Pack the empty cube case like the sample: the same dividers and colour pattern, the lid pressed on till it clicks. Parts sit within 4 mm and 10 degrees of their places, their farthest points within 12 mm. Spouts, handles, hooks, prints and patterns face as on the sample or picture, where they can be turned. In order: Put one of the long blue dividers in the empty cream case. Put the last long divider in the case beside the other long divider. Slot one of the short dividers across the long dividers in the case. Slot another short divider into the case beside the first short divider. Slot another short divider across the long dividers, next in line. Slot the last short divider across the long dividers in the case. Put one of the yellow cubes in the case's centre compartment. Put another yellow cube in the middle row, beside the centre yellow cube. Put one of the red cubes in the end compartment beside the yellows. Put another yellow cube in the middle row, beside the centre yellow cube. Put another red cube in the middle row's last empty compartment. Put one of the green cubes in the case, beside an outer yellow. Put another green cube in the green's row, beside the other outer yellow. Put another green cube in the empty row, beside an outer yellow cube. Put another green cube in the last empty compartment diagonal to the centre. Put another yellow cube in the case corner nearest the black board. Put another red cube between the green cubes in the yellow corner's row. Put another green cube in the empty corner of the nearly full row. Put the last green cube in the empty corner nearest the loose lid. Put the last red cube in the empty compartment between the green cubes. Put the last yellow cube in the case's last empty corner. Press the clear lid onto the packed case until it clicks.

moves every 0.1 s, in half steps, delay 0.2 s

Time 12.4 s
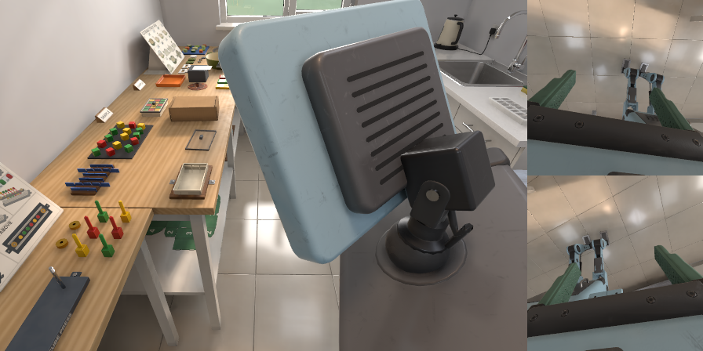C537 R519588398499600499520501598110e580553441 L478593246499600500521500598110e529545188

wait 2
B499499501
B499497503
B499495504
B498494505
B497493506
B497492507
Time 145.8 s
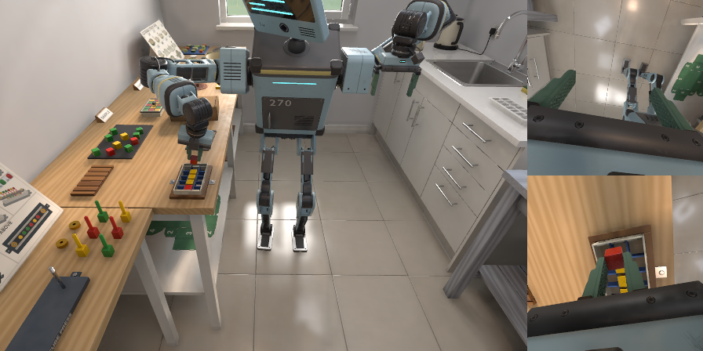C537 R437649480480596520598520501024e399586526 L607593496500600499400500506110e657544555

hold
hold
R498508500502500500500
R498514500
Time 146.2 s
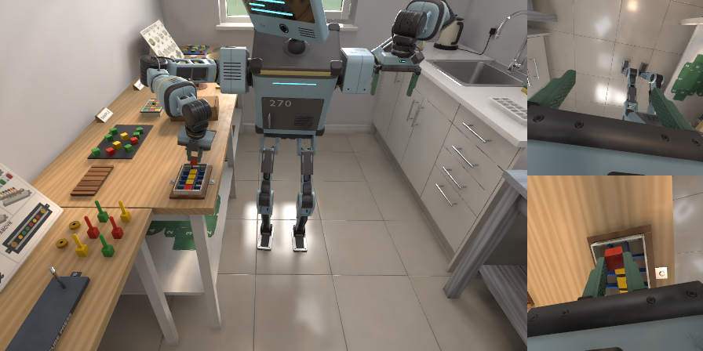C537 R437650480481596520598520501024e399586526 L607593496500600499400500506110e657545555

R500516500502500500500
R500516500
R500514502
R502512502
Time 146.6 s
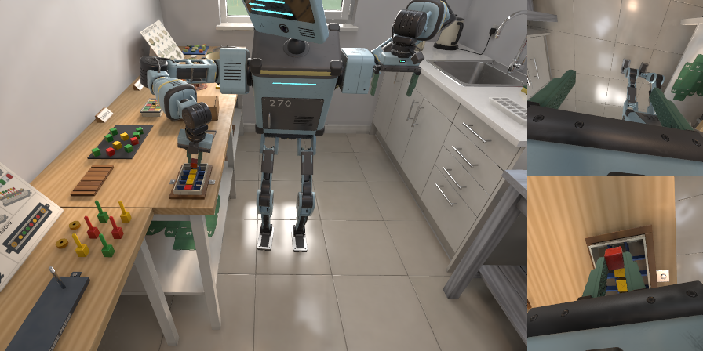C537 R437653480481596521598519501024e400586526 L607593496500600499400500506110e657545555

R504508498
R506506494
R502508496491500493500
R498512502483500483500
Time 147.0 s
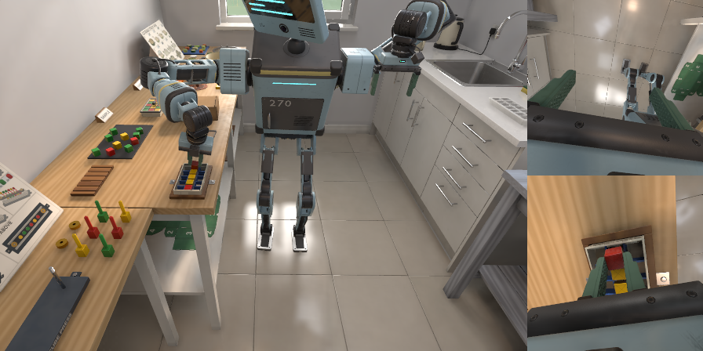C537 R437655479481596521598519501024e400587525 L607593496500600499400500506110e657545555

R494516506476500478500
R494516506476500476500
R494514504483500483500
R496510502489500491500
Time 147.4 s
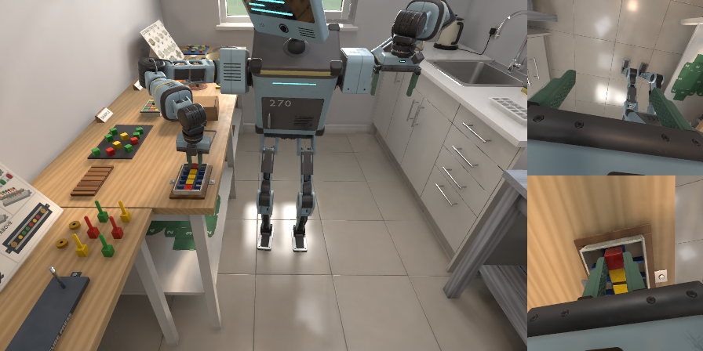C537 R437658480493599508600507500024e395589532 L607593496500600499400500506110e657545555

hold
hold
hold
R500500500500500500510
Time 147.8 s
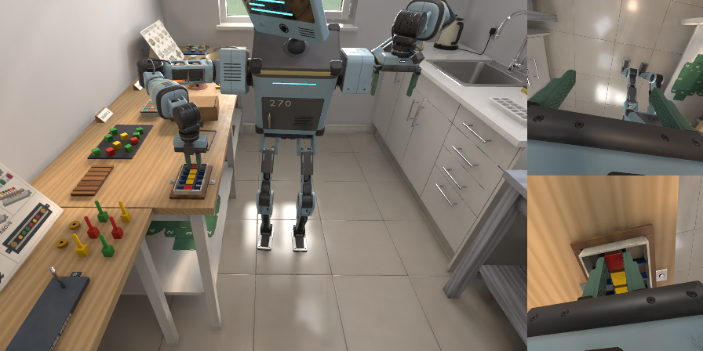C537 R436660480500600501600500499024e392592540 L607593496500600499400500506110e657545555

hold
hold
hold
R500496500
R500486500
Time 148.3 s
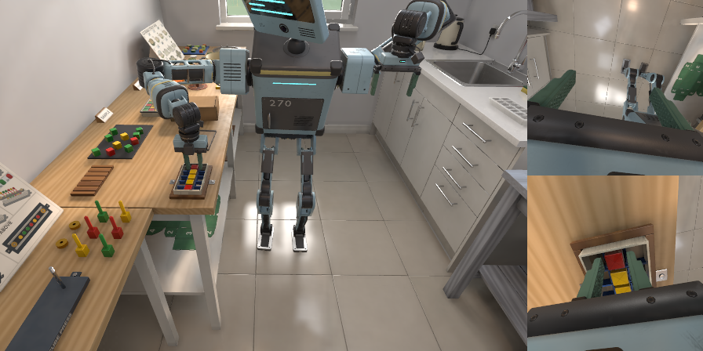C537 R436660480500600501600500499034e392592540 L607593496500600499400500506110e657545555

R498470502
R492452505500498500500
R473446512502490500500e488498529
R444450524502480498500e482510553
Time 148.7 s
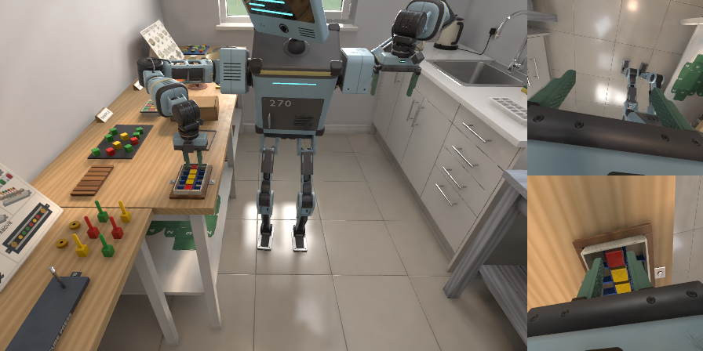C537 R436656480500600501600500499034e391591540 L607593496500600499400500506110e657545555

R420464536500472498500
R411478542500468500500
R409488545500466500500
R409498543500466498500
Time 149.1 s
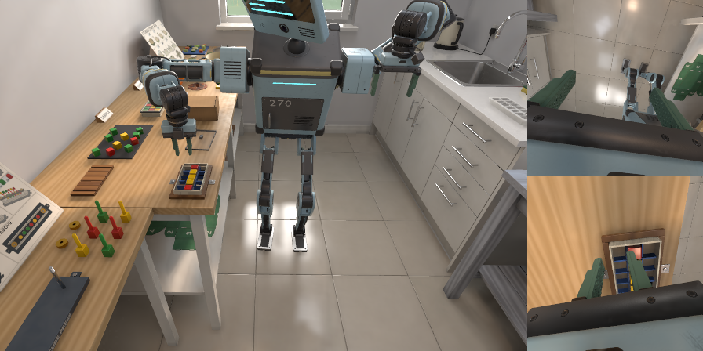C537 R425646485500600501599500513034e388592551 L607594496500600499400500506110e657545555

R407500543500466500500
R405500543502464500500
R407500543500464500500
R407500543500466500500
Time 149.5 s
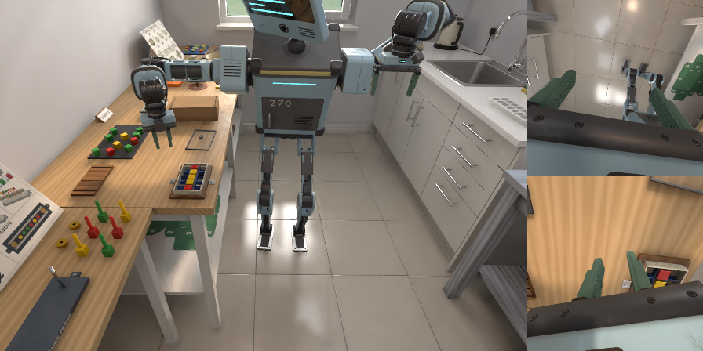C537 R405645494500600500593500538034e385598567 L607593496500600499400500506110e657545555

R407500543500466500500e501514544
R409502543500466500500
R409504543500466500500
R411508542500466500500
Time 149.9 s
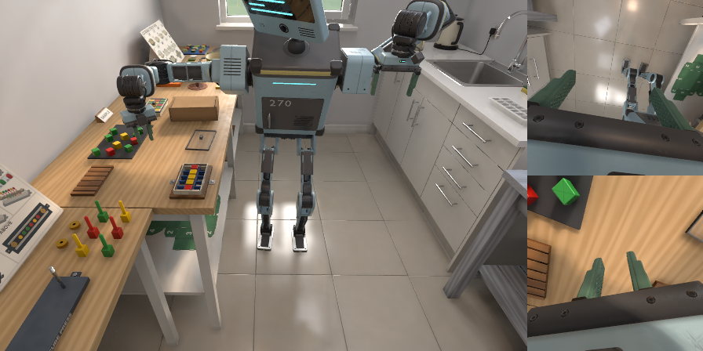C537 R384645504501600500580500560034e385603579 L607593496500600499400500506110e657545555

R420518538500470500500
R440530528500478500500
R463532517500486502500
R484528507
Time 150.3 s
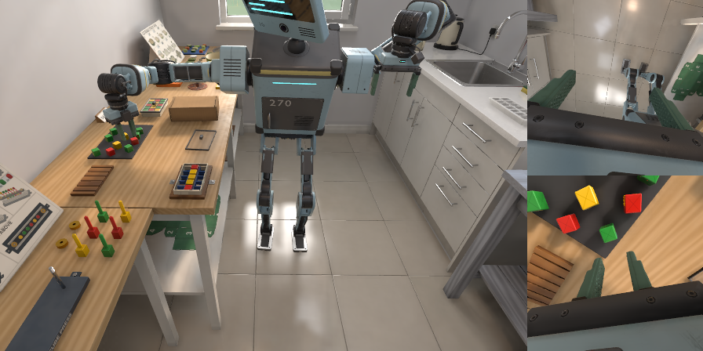C537 R365647513501600500563499578034e386606584 L607593496500600499400500506110e657544555

R496518500
hold
hold
R502500500
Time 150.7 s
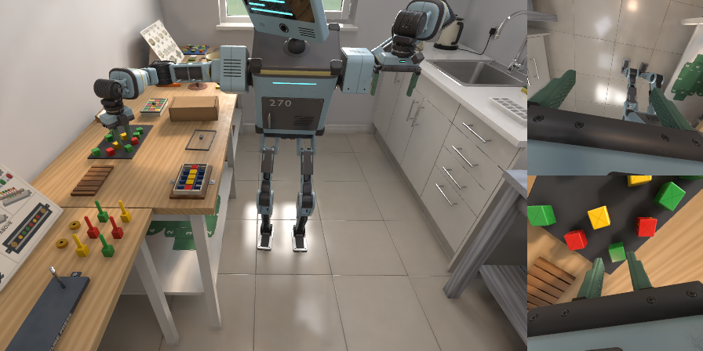C537 R360653515500600500558500581034e387607586 L607593496500600499400500506110e657544555

hold
R502506500
R504516502
R504524502
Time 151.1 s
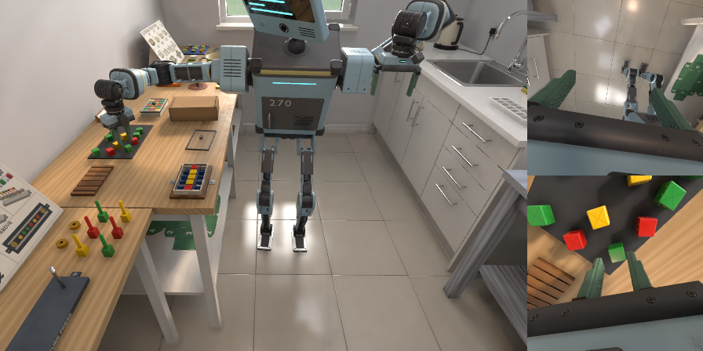C537 R360653515500600500558500581034e387607586 L607593496500600499400500506110e657544555

R502526502
R502522500500500500497
R500514500
R500506500
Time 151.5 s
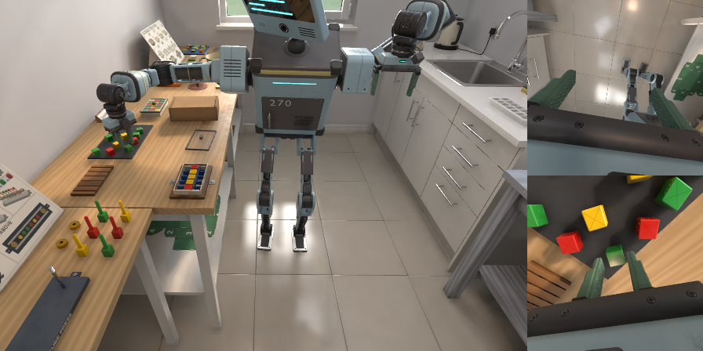C537 R361658515500600500558500581034e387607586 L607593496500600499400500506110e657544555

R500502500500500500497
hold
R500500500500500500497
hold
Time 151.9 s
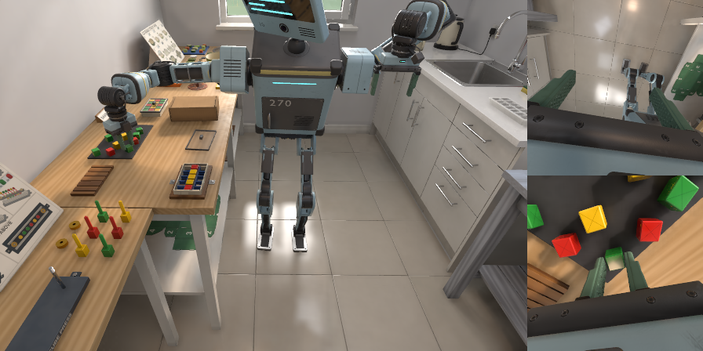C537 R361659515500600500558500581028e387608587 L607593496500600499400500506110e657544555

R500500500500500500497
hold
hold
R500490500
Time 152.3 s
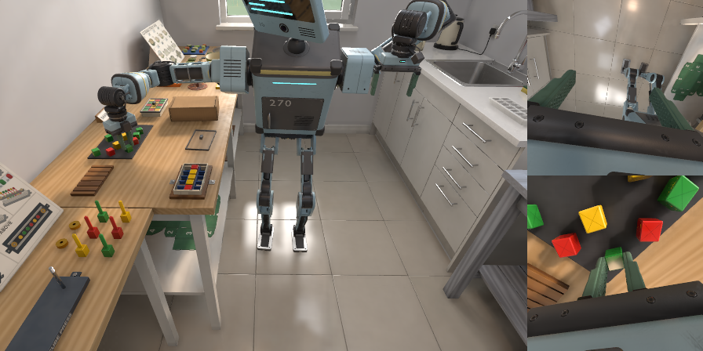C537 R361659515500600500558500581024e387608587 L607593496500600499400500506110e657544555

R502476500
R506454496500498500500
R515438489500496500500
R544446471504488500500
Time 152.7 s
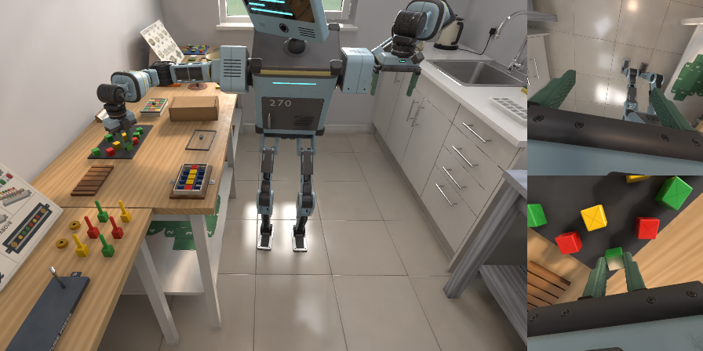C537 R361656515500600500558500581024e387608587 L607593496500600499400500506110e657544555

R571462453506482500500
R586478444508478499500
R592490441510476497500
R594498441508476497500
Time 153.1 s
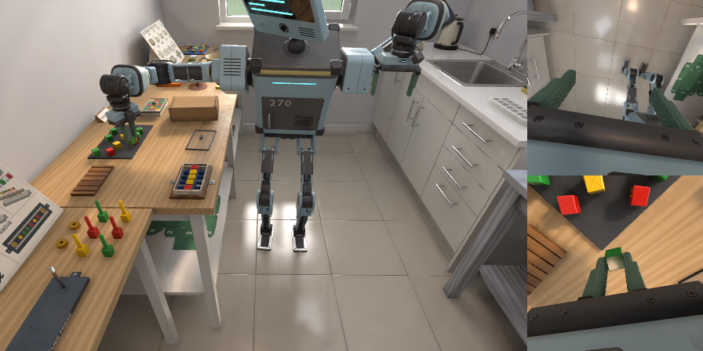C537 R373645508500600503549498587024e386605581 L607593496500600499400500506110e657544555

R592500441508476497500
R592500441508476497500
R594500439508476495500e508470417
R592500441508478495500e514474415
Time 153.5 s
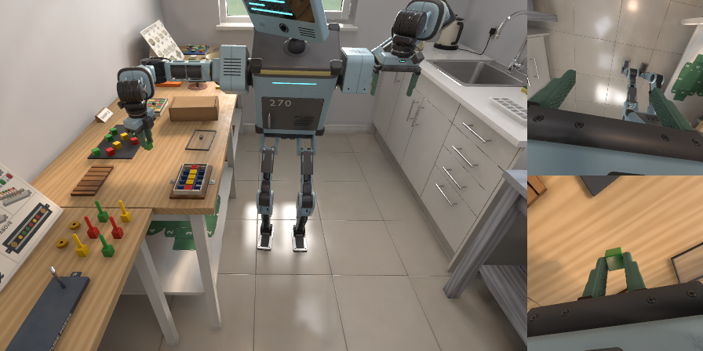C537 R393645495500600510532491594024e385598567 L607593496500600499400500506110e657544555

R592502441506478496500e522474412
R594502439506476496500e528476410
R588506444508476495500
R579514450506480496500
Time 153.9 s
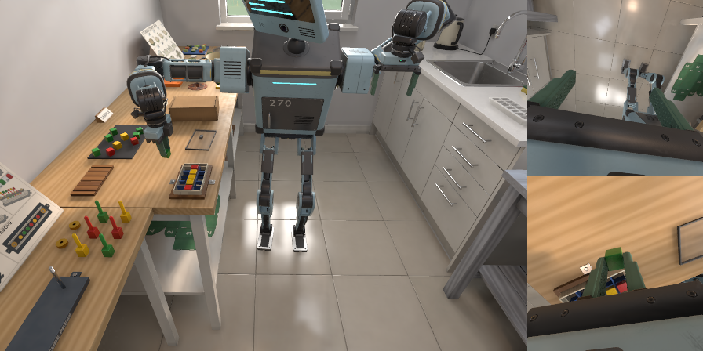C537 R413645482500599515515485598024e389591548 L607593496500600499400500506110e657544555

R561522462504486496500
R532524478502492498500
R510522493
R500514500
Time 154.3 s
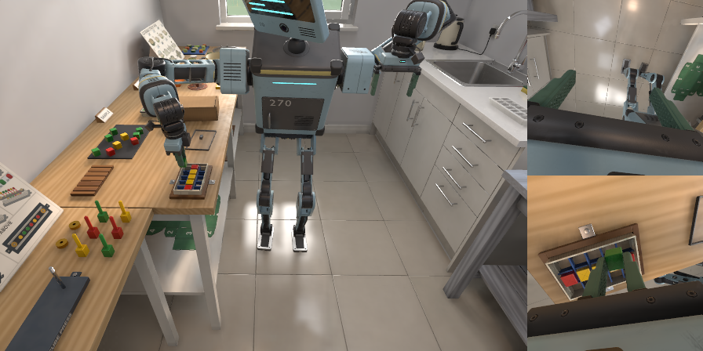C537 R429648472500598520501480598024e396588531 L607593496500600499400500506110e657544555

hold
hold
hold
R498504500502500502500
R498510498
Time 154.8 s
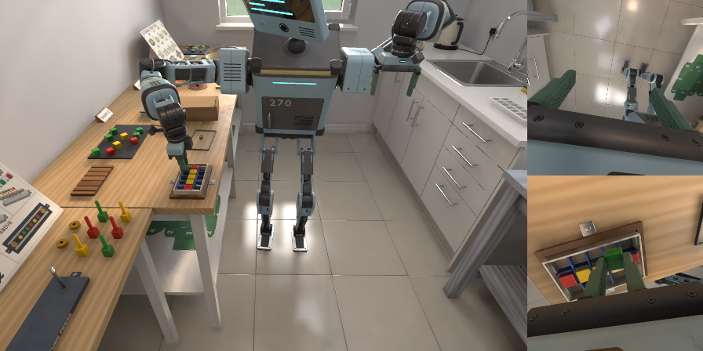C537 R429651472500598520501480598024e397589530 L607593496500600499400500506110e657544555

R500514498
R500514500
R496512502
R494508504
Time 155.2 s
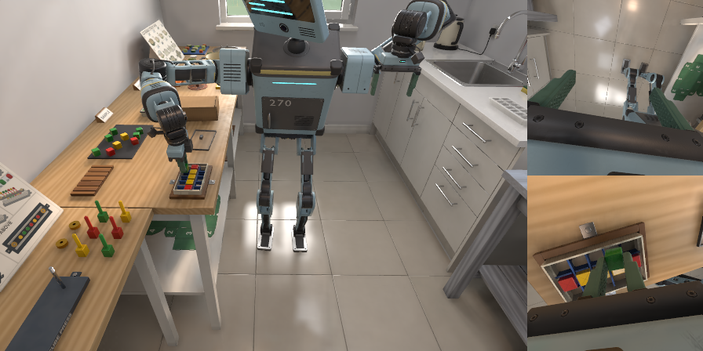C537 R429653472499598521501479598024e397589529 L607593496500600499400500506110e657544555

R496506502
R498506500
R500506496
R500506494
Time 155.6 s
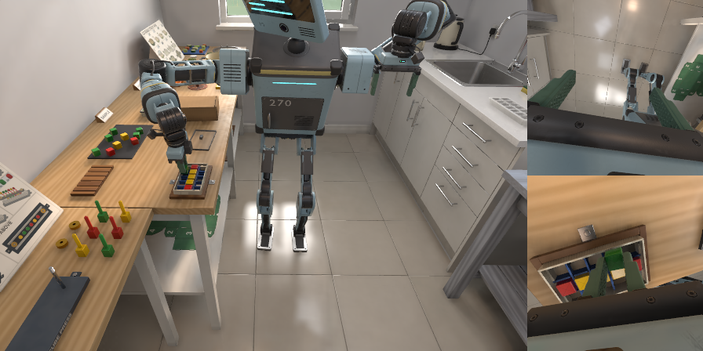C537 R428655472500598521501479598024e397590529 L607593496500600499400500506110e657544555

R502508496492500501500
R502510502482500501500
R500512506476500502500
R500514506478500502500
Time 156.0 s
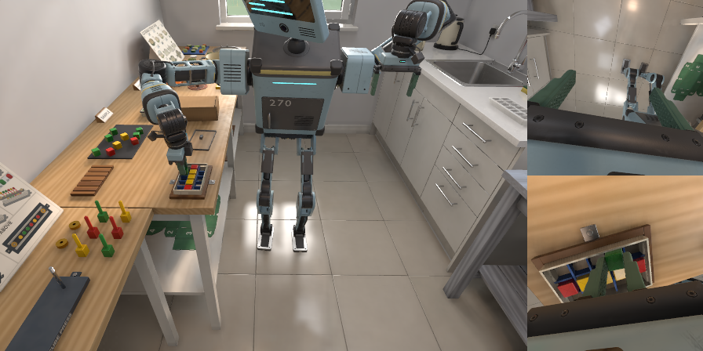C537 R429657472499599517501483599024e397590529 L607593496500600499400500506110e657544555

R500512504484500499500
R500508502490500499500
hold
hold
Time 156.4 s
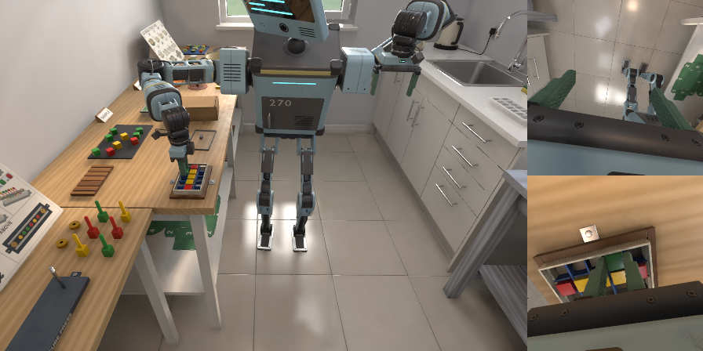C537 R429659473499600502501498600024e393592537 L607593496500600499400500506110e657544555

hold
R500502500500500500510
hold
hold
hold
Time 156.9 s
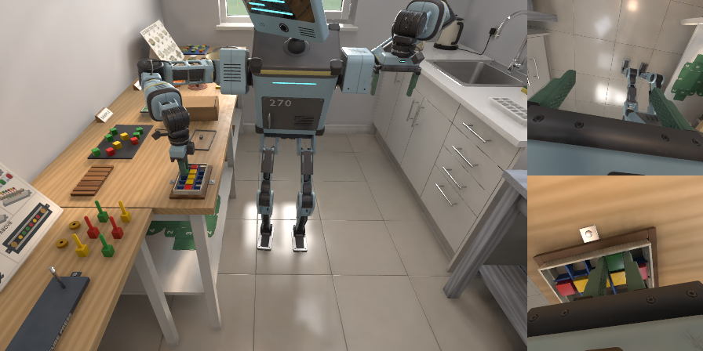C537 R429659473499600501501499600028e392592538 L607593496500600499400500506110e657544555

R500494500
R500484500e498500502
R496466502e496498506
R489448509500502500500e493496517
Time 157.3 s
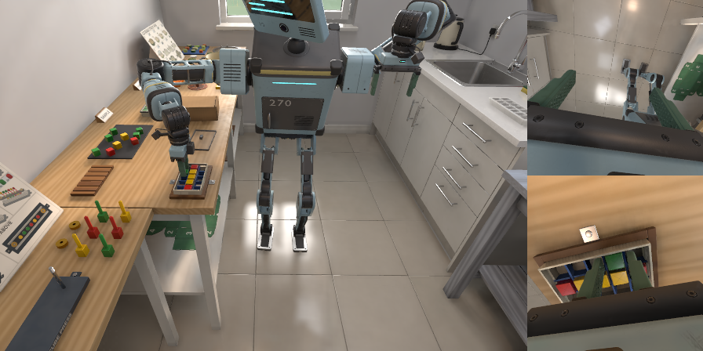C537 R429659473499600501501499600034e392592538 L607593496500600499400500506110e657544555

R468442522500506500500e488492535
R439452540500512500500e478502562
R420466554500516500500
R412484558500518500500
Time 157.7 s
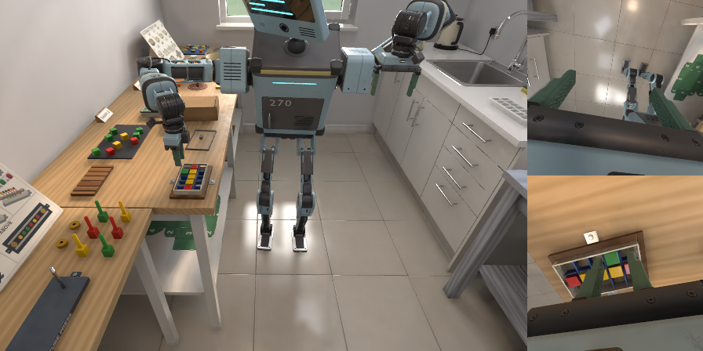C537 R424648476499600501504499600034e391591542 L607593496500600499400500506110e657544555

R408494561500518500500
R408500561500518500500
R410500561500518500500
R410500561500518500500
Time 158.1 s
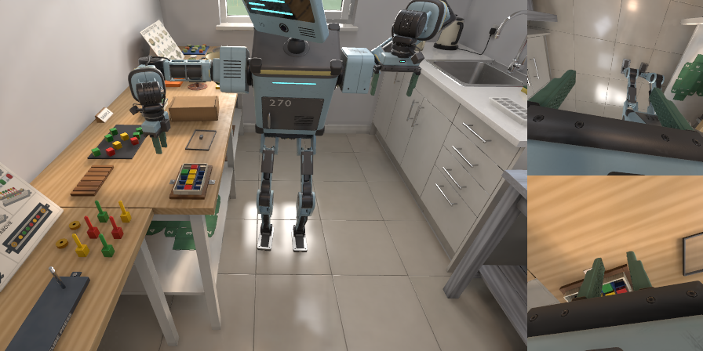C537 R404645489499600500518500598034e386595560 L607593496500600499400500506110e657544555

R410500561502518500500
R408500561502518500500
R410500559500518500500
R410500561500518502500e505514544
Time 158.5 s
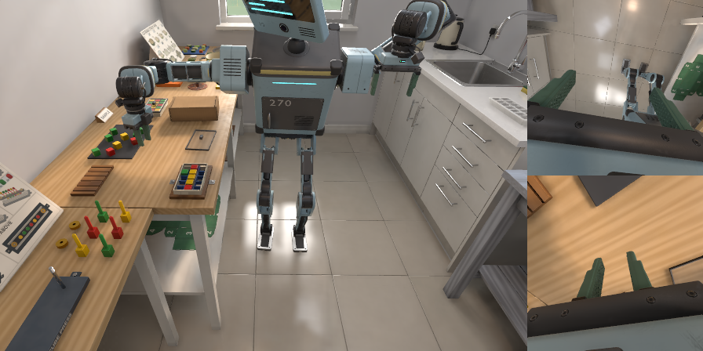C537 R384645502500600501531499595034e385602575 L607593496500600499400500506110e657544555

R410500561500518502500
R410500561500518500500
R410498559500518500500
R410500559500518500500
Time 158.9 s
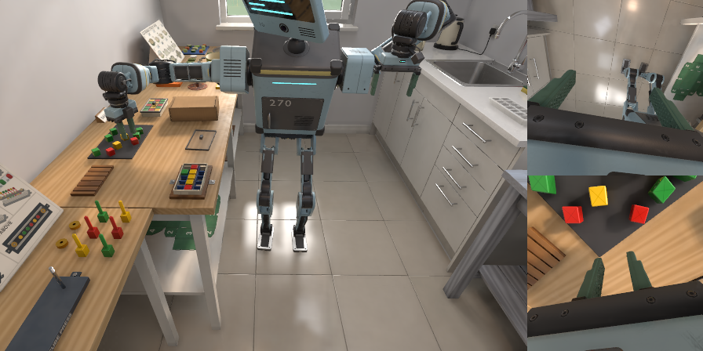C537 R364645515500600500544500590034e386606585 L607593496500600499400500506110e657544555

R410504559500518502500
R412508558500518502500
R421516552500516502500
R437526541500512502500
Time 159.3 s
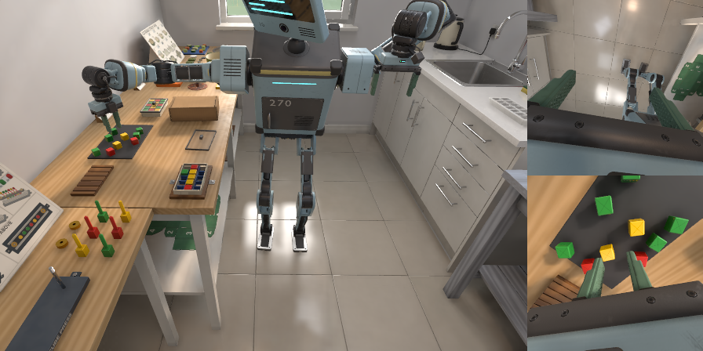C537 R344645528501600500556500583034e387607588 L607593496500600499400500506110e657544555

R458532525500508502500
R481528511
R496518502
R500508500
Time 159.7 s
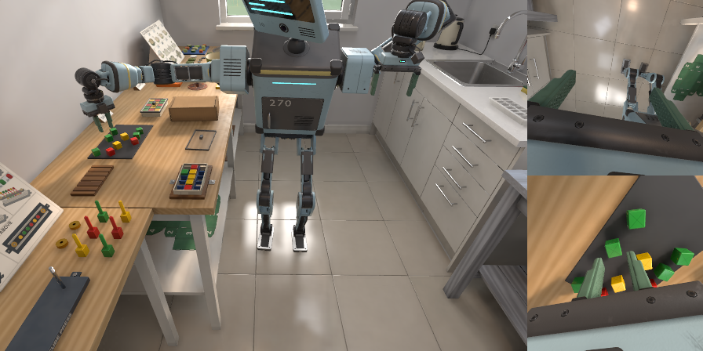C537 R332651536500600500563500578034e387607588 L607593496500600499400500506110e657544555

R500502498
hold
hold
R500510498
R498522498
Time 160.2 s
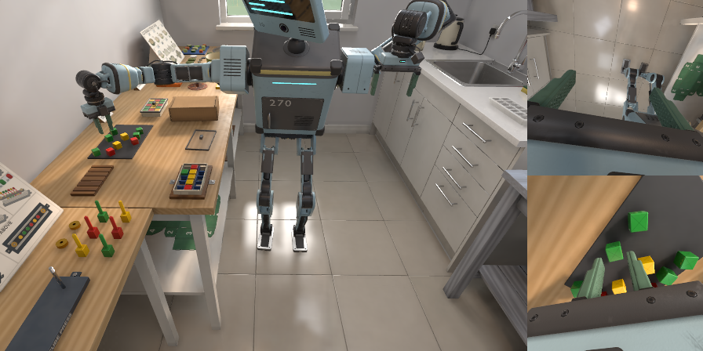C537 R332653536500600500563500578034e387608588 L607593496500600499400500506110e657544555

R498526500
R500526500500500500497
R500520500
R500510500500500500497
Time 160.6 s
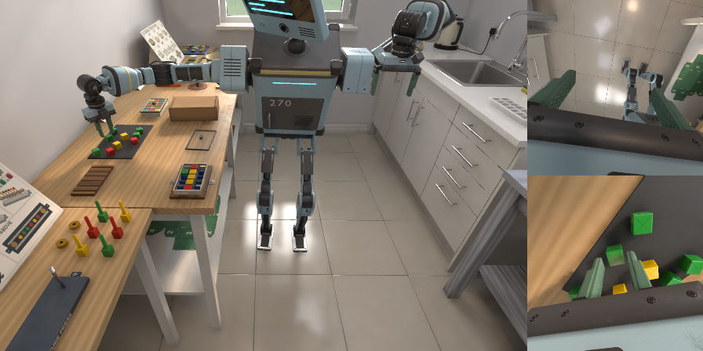C537 R332657536500600500563500578034e387608588 L607593496500600499400500506110e657544555

R500504500
R500502500500500500497
hold
R500498500500500500497
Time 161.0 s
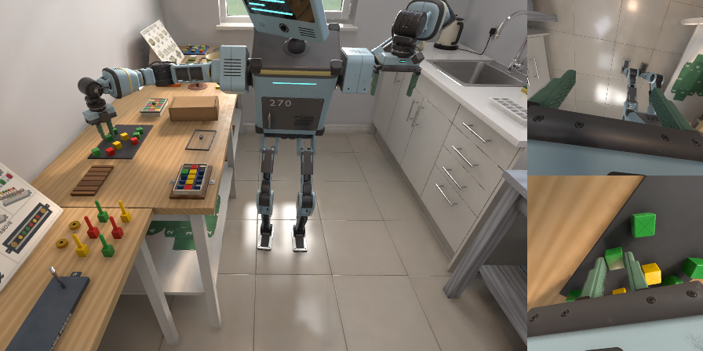C537 R332660536500600500563500578025e387608588 L607593496500600499400500506110e657544555

hold
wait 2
R500490498
R500478498
R504456496
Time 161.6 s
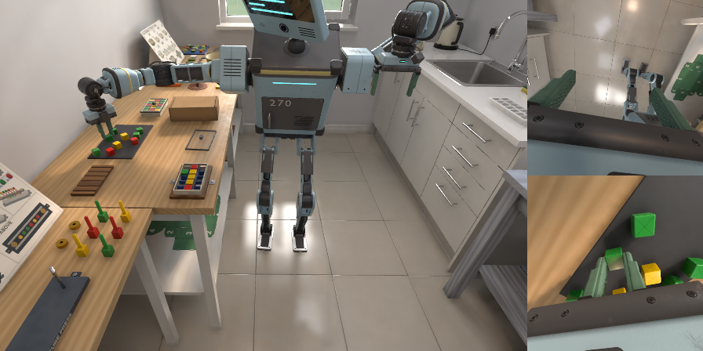C537 R332660536500600500563500578024e387608588 L607593496500600499400500506110e657544555

R511442491500498500500
R538446469502492500500e498486496
R563460449504488500500
R578476436506484500500
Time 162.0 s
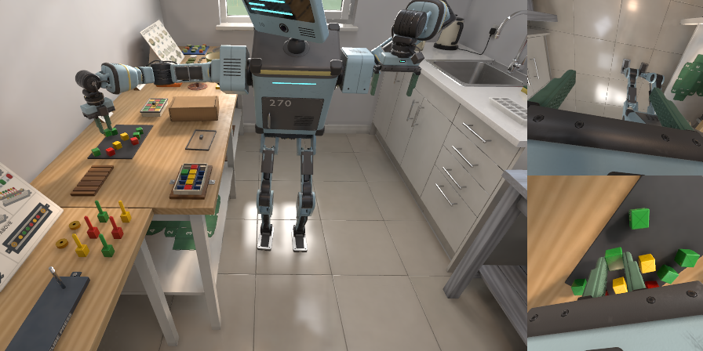C537 R333651535500600500562500578024e387608587 L607593496500600499400500506110e657544555

R581490432506484498500
R583498430504484498500
R583500430504484498500
R583500432504482498500
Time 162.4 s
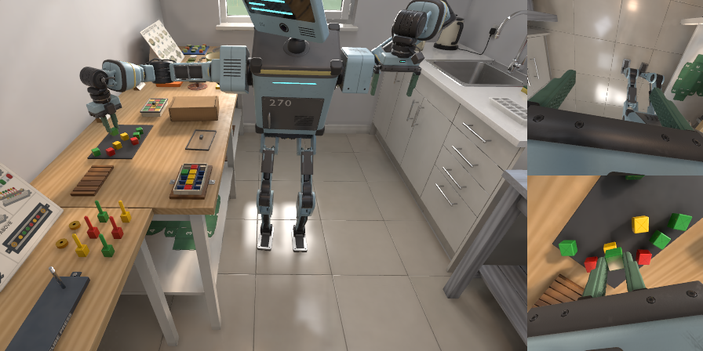C537 R349645522500600504553497584024e386605585 L607593496500600499400500506110e657544555

R581500432506484498500
R581500432506484498500
R583500432504484498500
R583500432504484498500
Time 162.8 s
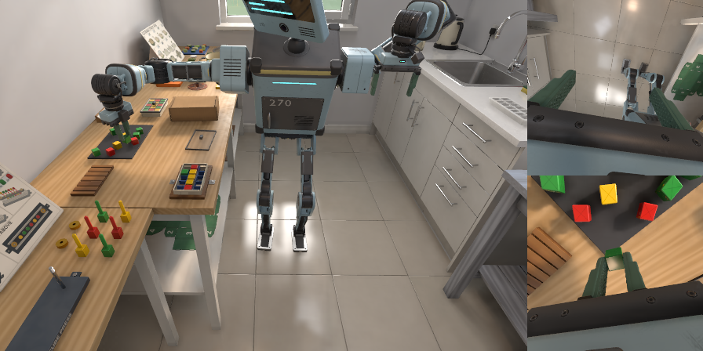C537 R367645507500600507542493590024e385602576 L607593496500600499400500506110e657544555

R581500432504484498500
R581500432504484498500e507476427
R583500432504484498500e512480421
R583500432504484498500e518482418
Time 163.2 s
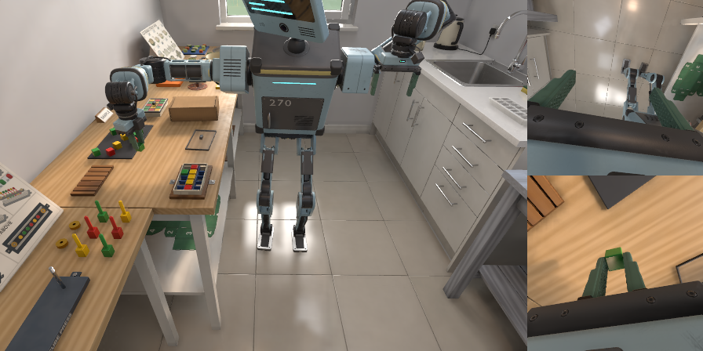C537 R385645492500599511531489595024e386596562 L607593496500600499400500506110e657544555

R583500430504484498500
R583500430504484496500
R583500432504484496500
R581504434504484498500
